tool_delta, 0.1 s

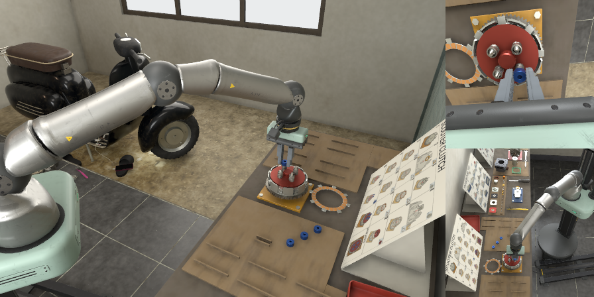R 173 620 848, 0 100 0, -86 0 50, 18. Base. Camera 1506, -2 56 83, 100 3 0

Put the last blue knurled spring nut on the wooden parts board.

R500500500500500442482 B500500500
